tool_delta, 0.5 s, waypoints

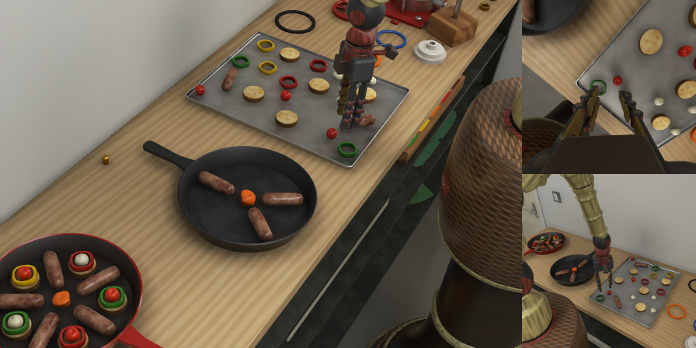R 282 1131 1424, 0 100 -1, -27 1 96, 41. Base. Camera 1226, 5 68 73, 100 -7 0

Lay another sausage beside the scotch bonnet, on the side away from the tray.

R439552518500499493500 B500500500
